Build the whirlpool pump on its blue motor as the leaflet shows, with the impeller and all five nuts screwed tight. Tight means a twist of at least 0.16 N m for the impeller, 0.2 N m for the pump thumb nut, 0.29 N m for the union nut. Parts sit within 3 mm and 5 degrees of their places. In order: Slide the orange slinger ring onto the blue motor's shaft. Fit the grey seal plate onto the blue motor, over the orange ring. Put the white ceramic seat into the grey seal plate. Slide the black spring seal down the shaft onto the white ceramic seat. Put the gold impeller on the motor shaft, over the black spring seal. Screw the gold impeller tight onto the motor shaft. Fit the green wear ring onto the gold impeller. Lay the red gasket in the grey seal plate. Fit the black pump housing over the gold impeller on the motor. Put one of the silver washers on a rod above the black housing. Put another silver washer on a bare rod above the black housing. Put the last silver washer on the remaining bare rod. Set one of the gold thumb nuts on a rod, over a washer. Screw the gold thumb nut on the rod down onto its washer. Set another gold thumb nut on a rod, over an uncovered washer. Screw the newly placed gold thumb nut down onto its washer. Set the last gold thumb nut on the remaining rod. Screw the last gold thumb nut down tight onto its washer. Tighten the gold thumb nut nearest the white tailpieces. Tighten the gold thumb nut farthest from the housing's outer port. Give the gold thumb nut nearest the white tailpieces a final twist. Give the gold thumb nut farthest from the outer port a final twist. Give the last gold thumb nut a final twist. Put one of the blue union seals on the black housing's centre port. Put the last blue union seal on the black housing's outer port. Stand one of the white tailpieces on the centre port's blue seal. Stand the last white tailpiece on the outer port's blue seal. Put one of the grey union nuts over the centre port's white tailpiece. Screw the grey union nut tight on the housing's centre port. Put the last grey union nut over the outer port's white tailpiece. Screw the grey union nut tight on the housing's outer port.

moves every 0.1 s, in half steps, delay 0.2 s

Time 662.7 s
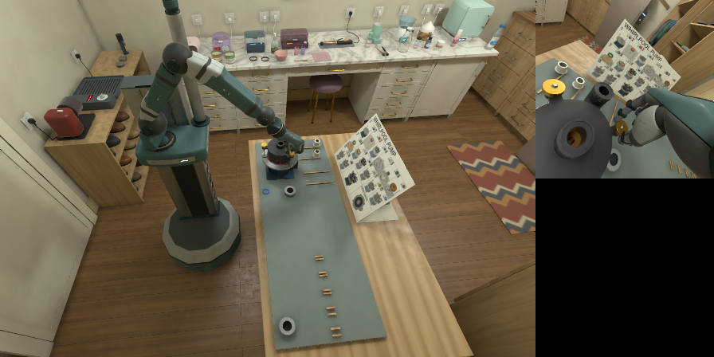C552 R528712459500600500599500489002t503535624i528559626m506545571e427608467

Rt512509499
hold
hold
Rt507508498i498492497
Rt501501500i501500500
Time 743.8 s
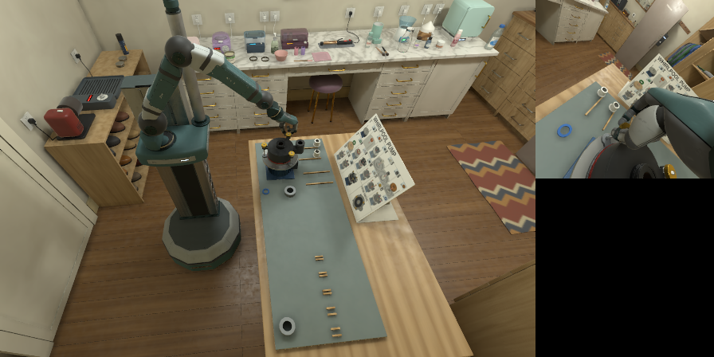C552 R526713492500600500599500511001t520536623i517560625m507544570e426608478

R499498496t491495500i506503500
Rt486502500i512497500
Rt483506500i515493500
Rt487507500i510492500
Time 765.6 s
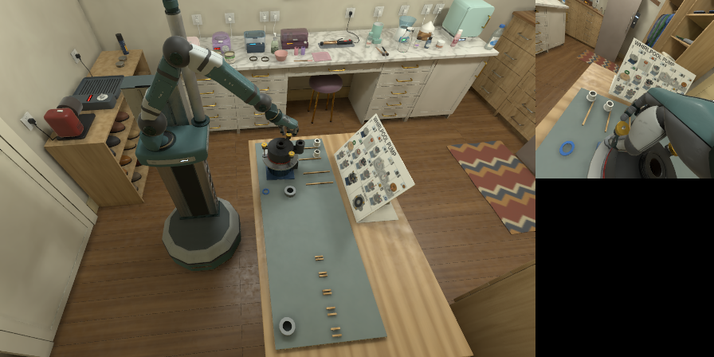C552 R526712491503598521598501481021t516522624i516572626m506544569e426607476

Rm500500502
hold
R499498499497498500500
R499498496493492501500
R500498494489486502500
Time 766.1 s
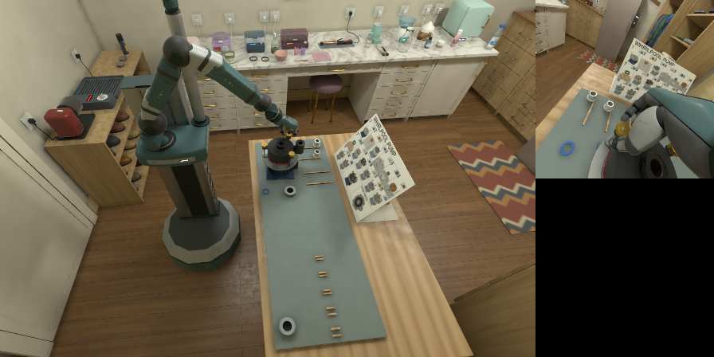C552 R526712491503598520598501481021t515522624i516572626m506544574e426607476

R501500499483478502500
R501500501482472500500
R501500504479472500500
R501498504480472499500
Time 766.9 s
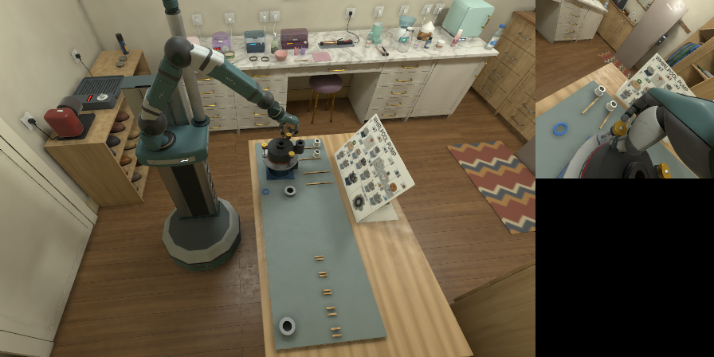C552 R526711490500600497599500513021t515522624i516572626m506544574e427608477

R500498500496494498500
hold
hold
hold
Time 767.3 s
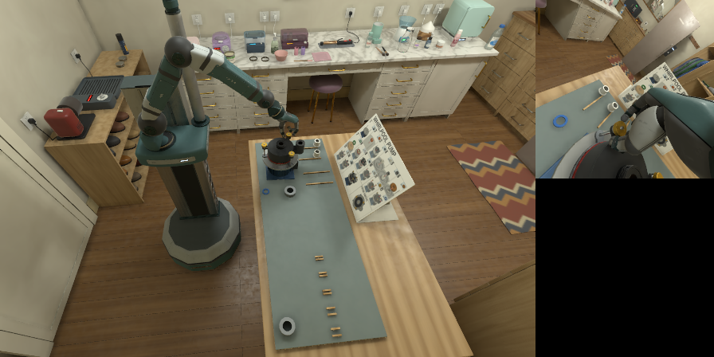C552 R526711490502599490597501524021t515522624i516572626m506544574e426608477

R500500503
hold
R500500503
hold
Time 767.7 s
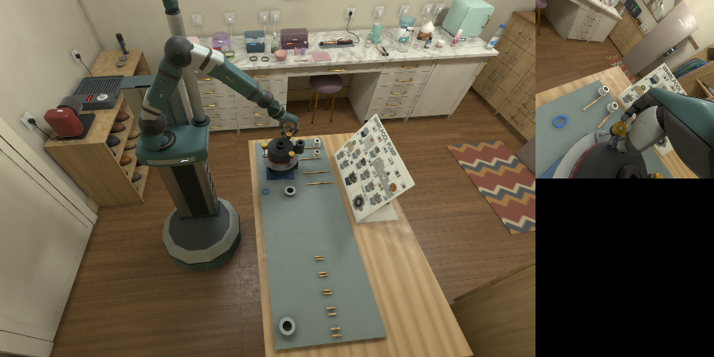C552 R526711490502599490597500524021t515522624i516572626m506544574e426607477

hold
hold
R499500499
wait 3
Rt500505500i500494500
hold
Rt500505500i500494500
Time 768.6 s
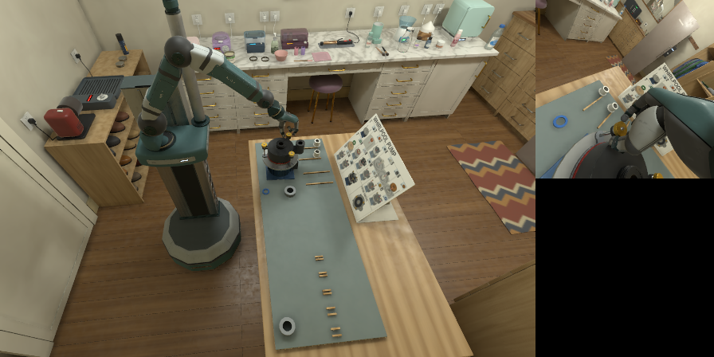C552 R526711490502599490597500524020t515522624i516571626m506544574e426608477

Rt500504500i500493500
Rt500499500i500494500
Rt500504499i500494498
Rt501514496i502486495m500500498
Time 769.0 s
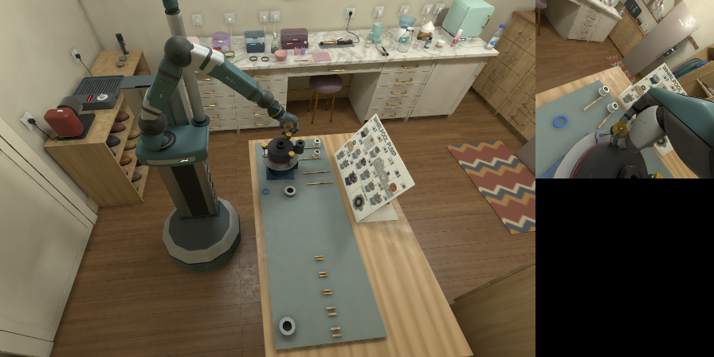C552 R526711490502599490597500524013t516527625i515565626m506544574e426608477

R499500499t502524492i504478491m500500497
Rt502527491i504475490
Rm500500497
Rm500500497
Rm500500497
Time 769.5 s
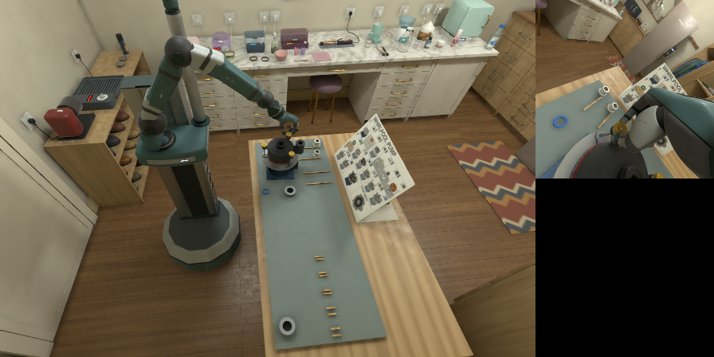C552 R526712490502599490597500524010t516529624i515563625m506544571e426608477

Rm500500497
R500498497501504501500
R500498497507510502500m500500497
R499498496511516501500
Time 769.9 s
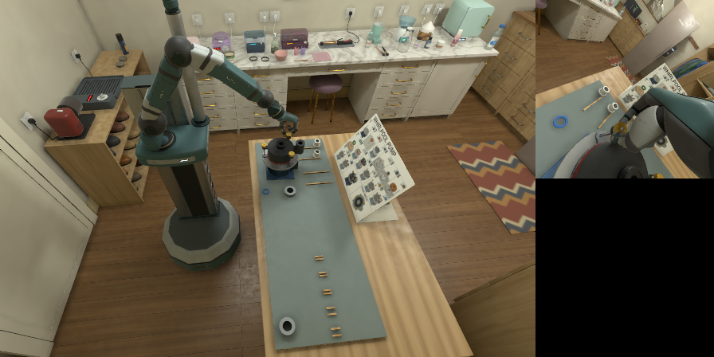C552 R526711490502599490597500524010t516529624i515563625m506544568e426608477

R500498494515522502500i504475490m500500497
R500500494518526502500
R499500493517526501500
R499498493516522499500m500501498
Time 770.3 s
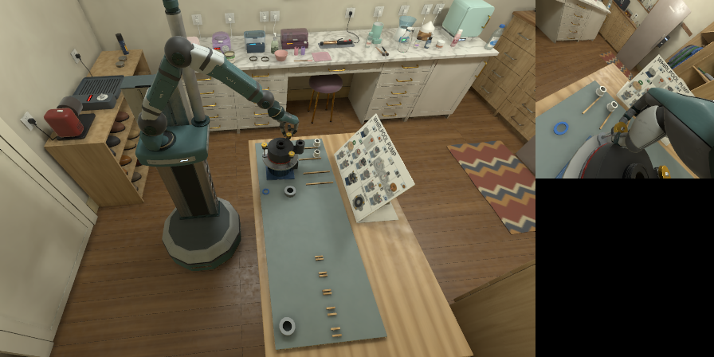C552 R526711490500600498599500513009t515529624i516563625m506544565e427608477

R499498493511518501500
R499498493508512500500
hold
Rt507525491
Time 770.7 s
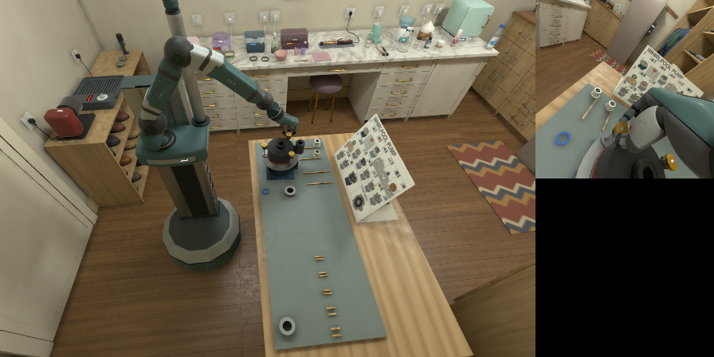C552 R526711490500600509600500497010t513529624i517563625m506545563e426607477

hold
hold
hold
R499500499
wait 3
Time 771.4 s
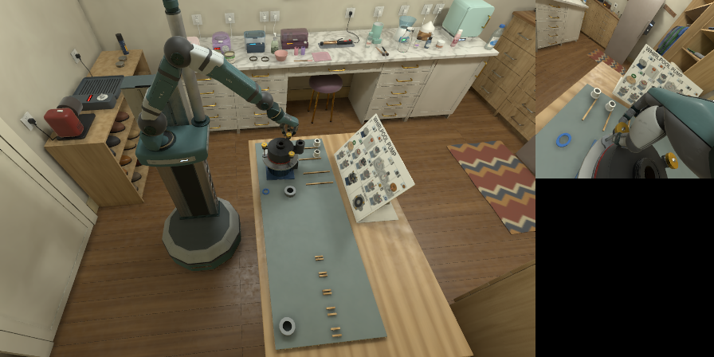C552 R526712491500599511600500495009t513530624i517562625m506545562e426607477

R500500500500500500500t507524491
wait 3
Rt505517495i502483494
Rt501505499i500495499
Rt500499500i500501500
Rt500497500i500503500
R499500499t500495500i500505500m500500501
Rt501494500i500507500m500499505
Rt501496500i499506500m500499506
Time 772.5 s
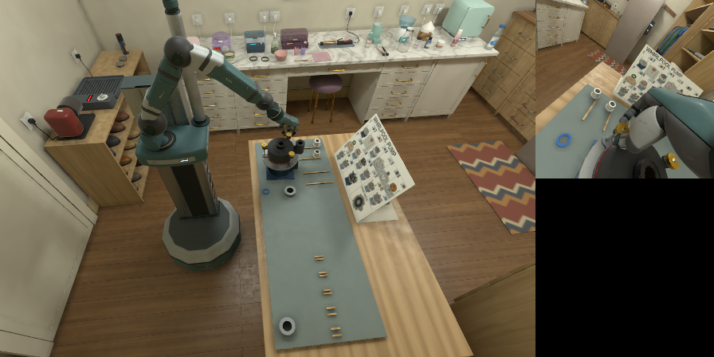C552 R526712491500599511600500495013t514527624i516564626m506545562e426607477

Ri499503500m500500506
Rm500500506
Rm500499505
Rm500499504
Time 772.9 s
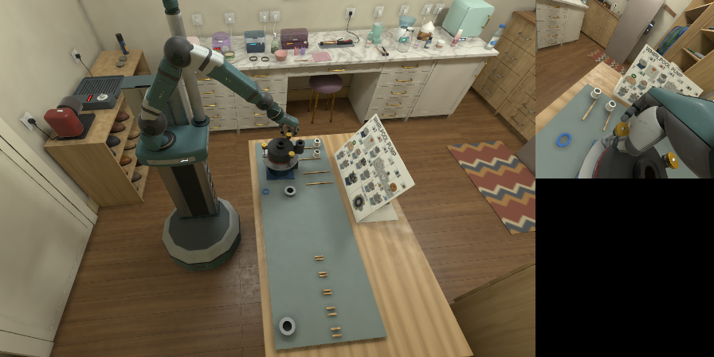C552 R526712491500599511600500495020t515523624i515571626m506544568e426607477

Rm500500502
hold
Rt500501500i500498499
R499498496496496501500
R499498493492490500500i500499500
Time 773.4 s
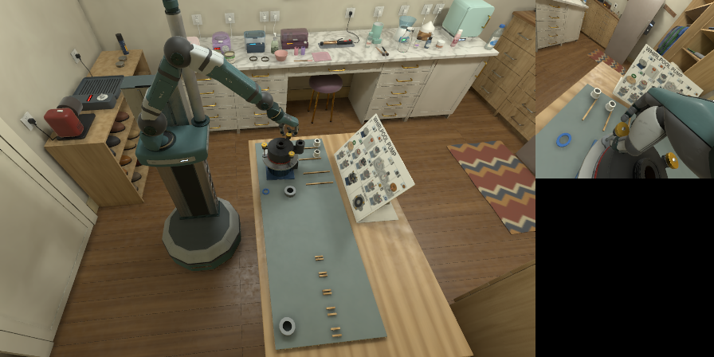C552 R526712491500599511600500495020t515522624i515571626m506544574e426607477

R500500494489486499500
R500500497489484499500
R501500499490486501500
R500500500493490501500
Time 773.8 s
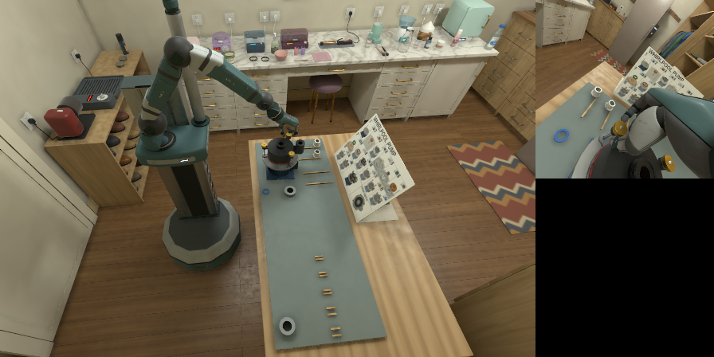C552 R526711489500600506600500501019t515523624i515570625m506544574e426607477

hold
hold
R500500503
R500500506
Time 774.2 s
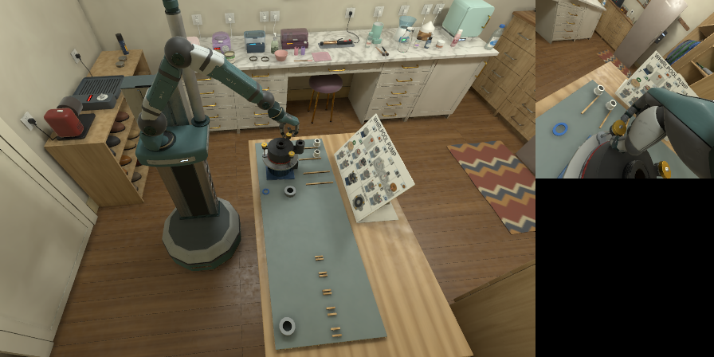C552 R526712489499600500600501509019t515523624i515570626m506544574e427608477

hold
hold
hold
hold
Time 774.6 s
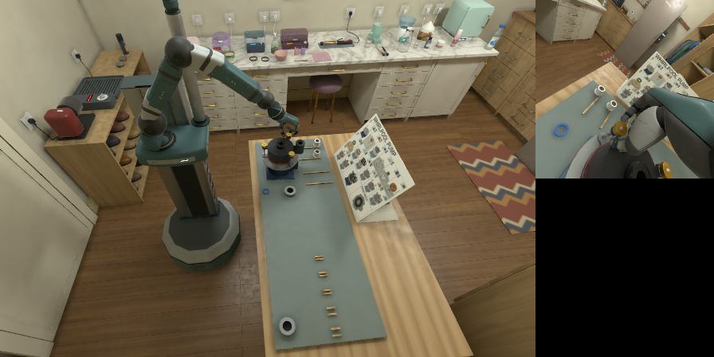C552 R526712490499600500600501509019t515523624i515570626m506544574e427608477

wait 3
R497500500
R497500500499498499500
hold
R500498500500500500500
hold
Rt500504500i500495500
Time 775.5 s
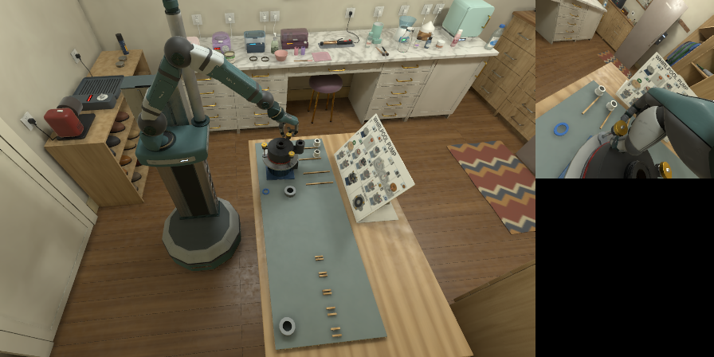C552 R526712490500600500600500510019t515523624i515570626m506544574e426608477

R499500501
Rt500504500i500494500
R500500500t500504500i500499499
Ri500499499
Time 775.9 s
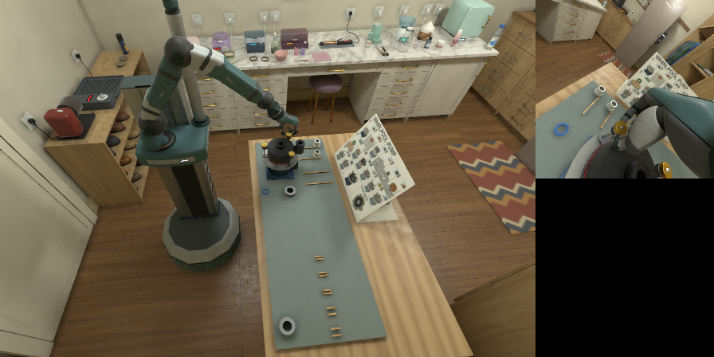C552 R526712490499600500600501509015t515526624i515567626m506544574e426607477

Rt500499500i500497499
Rt501504499i501492499m500500499
Rt500507498i501489498m500500497
Rt500506498i501491498
Rt500506499m500500497
Rt500506499m500500497
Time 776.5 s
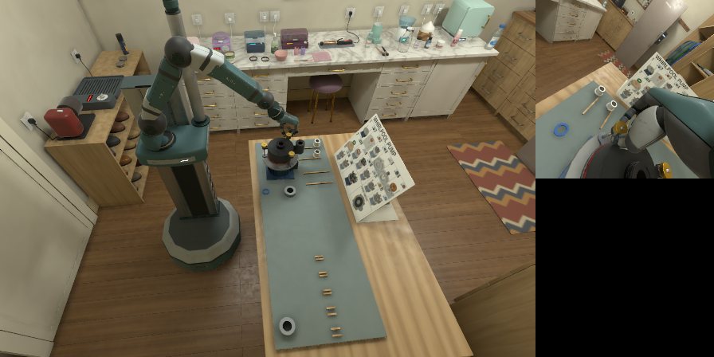C552 R526712490499600500600501509011t515528624i515565625m507544573e427608477

Rt500508498i501490497m500500497
Rt501509498i502489497m500500497
Rt501510498i502488497m500500497
Rt501511497i502487496m500500497
Rm500500497
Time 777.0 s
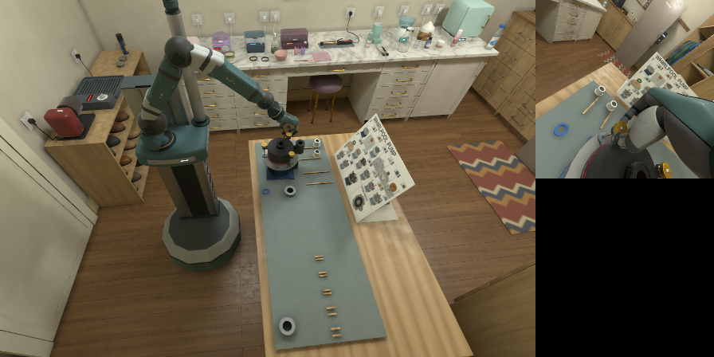C552 R526712490499600500600501509011t515529624i515564625m507544568e427608477

Rt501512497i502486496m500500497
Rt500513496i502485495m500501498
Ri502484495m500501498
Rt501514496
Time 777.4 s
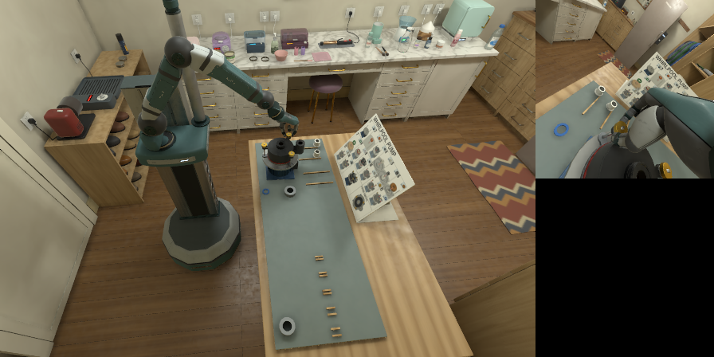C552 R526712490499600500600501509010t515529624i515564625m507544564e427608477

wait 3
Rt501508498i502492498m500500501
Rt500496500i500504500m500500502
Rt498495500i501505500m500500503
Rt493497500i506503500m500500503
Rt488502500i512498500
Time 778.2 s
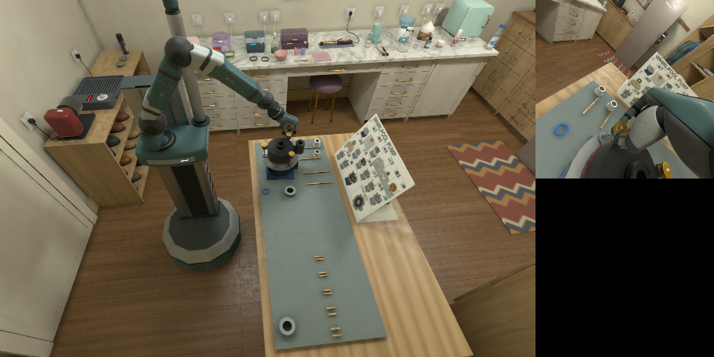C552 R526712490499600500600501509013t515528624i515567625m507545564e427608477

Rt486506500i514494500m500500502
Rt490508500i510492500
Rt499510500i502490499
Rt508514499i494486497m500500501
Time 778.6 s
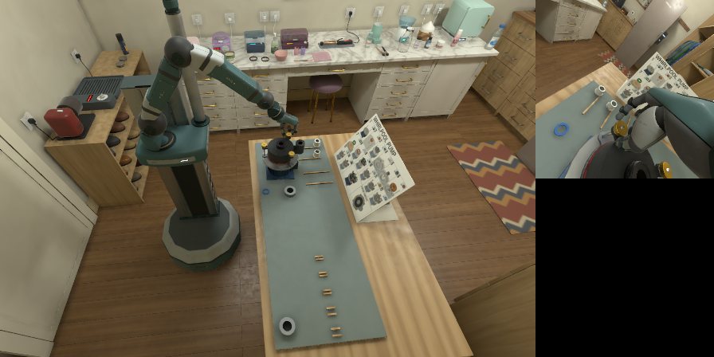C552 R526712490499600500600501509011t502529624i529565626m507545567e427608477

Rt512516497i491484494
Rt513510499i493489496m500500501
Rt513510498
Rt514510497
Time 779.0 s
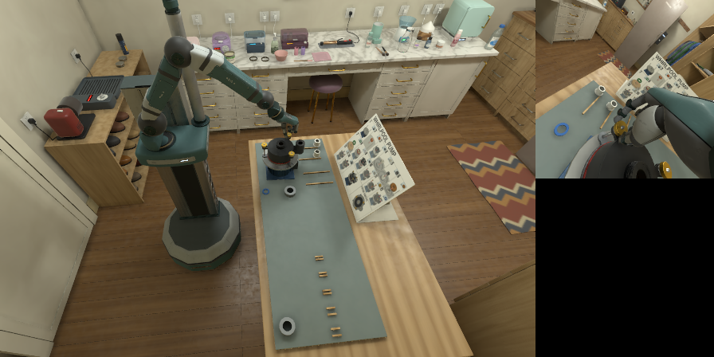C552 R526712490499600500600501509001t502535624i527558625m507545568e426608477

Rt515511497i495489495m500500501
Rt516512496i494488494
Rt516513496i493488494
Rt517514495
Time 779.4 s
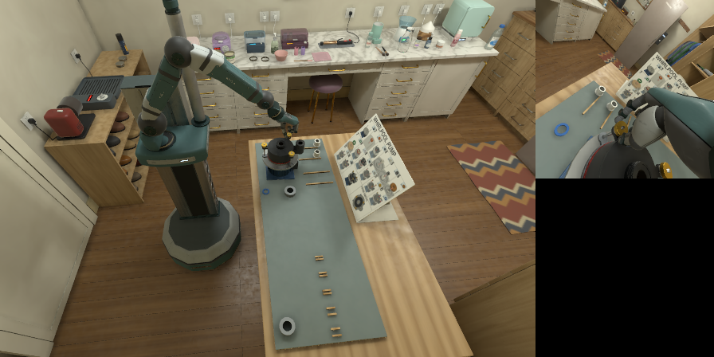C552 R526712490499600500600501509004t502534623i525559625m507545569e427608477

Ri495487495
Rt512517494
Rt500497500i496504500
Rt496490501i498508501
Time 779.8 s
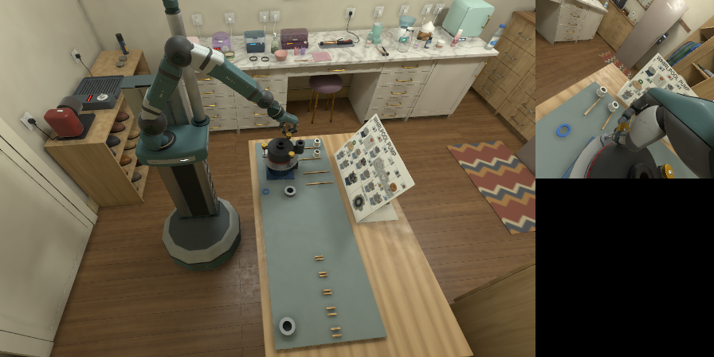C552 R526712492499600500600501510005t517533623i518560625m507545569e427608477

R498498486t495490501i499509501
Rt492495500i504504500
R500500500t488500500i510499500
Rt485505500i514495500
